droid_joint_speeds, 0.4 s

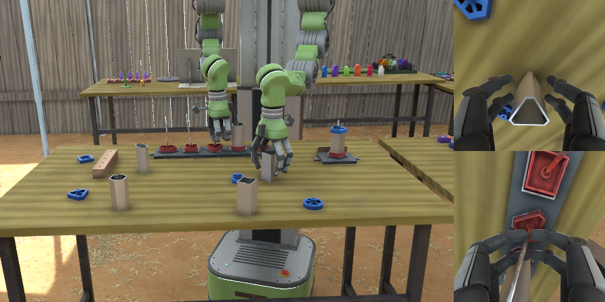R joints -22 -40 63 81 135 130 -60, 353 -79 41, -1 4 -100, -82 -57 -2, 1, tips 18 -10 130, 18 7 130, -18 6 130, -18 -7 130. L joints -7 5 41 55 45 -127 -71, 548 143 38, 0 0 -100, 54 84 0, 56, tips 18 36 147, 18 -36 146, -18 -36 146, -18 36 146. Torso joints 776. Base. Camera 1731 385 478, -91 -29 -31, -30 95 -2

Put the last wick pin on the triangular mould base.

[0.00, -0.02, 0.05, 0.00, -0.04, 0.05, -0.04, 1.00, 0.000, 0.000, 0.000, 0.000, 0.000, 0.000, 0.000, 0.000, 0.000, 0.000, 0.000, 0.000, 0.00, -0.01, 0.01, 0.01, 0.00, 0.00, 0.00, 0.56, 0.000, 0.000, 0.000, 0.000, 0.000, 0.000, 0.000, 0.000, 0.000, 0.000, 0.000, 0.000, 0.000, 0.000, 0.000, 0.000]
